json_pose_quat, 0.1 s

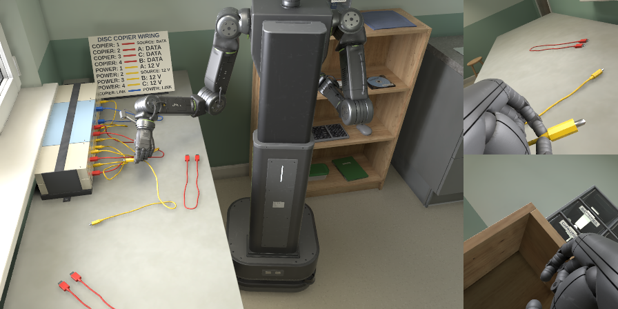R 334 -105 936, 83 27 -49, 37 40 84, 13, tips 14 21 90, 14 57 91, 6 37 62, -9 34 55, -18 32 51. L -290 520 888, -26 28 -92, 93 32 -16, 0, tips 14 -30 90, 16 -43 92, 6 -38 52, -9 -36 47, -19 -36 42. Base. Camera -1380 166 1783, 79 2 -62, 3 -100 1
{"right": {"position": [0.334, -0.105, 0.936], "rotation": [0.349, 0.408, 0.761, 0.365], "gripper": 0.013, "thumb": [0.014, 0.021, 0.090], "index": [0.014, 0.057, 0.091], "middle": [0.006, 0.037, 0.062], "ring": [-0.009, 0.034, 0.055], "little": [-0.018, 0.032, 0.051]}, "left": {"position": [-0.290, 0.520, 0.888], "rotation": [0.191, -0.583, -0.789, -0.039], "gripper": 0.000, "thumb": [0.014, -0.030, 0.090], "index": [0.016, -0.043, 0.092], "middle": [0.006, -0.038, 0.052], "ring": [-0.009, -0.036, 0.047], "little": [-0.019, -0.036, 0.042]}, "base": [0.000, 0.000, 0.000]}

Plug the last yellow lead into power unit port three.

{"right": {"rotation": [0.348, 0.408, 0.761, 0.365], "index": [0.014, 0.057, 0.092]}, "left": {"position": [-0.240, 0.486, 0.902], "rotation": [0.191, -0.586, -0.786, -0.033], "thumb": [0.016, -0.045, 0.082], "index": [0.019, -0.029, 0.082], "little": [-0.018, -0.036, 0.042]}, "base": [0.000, 0.000, 0.001]}
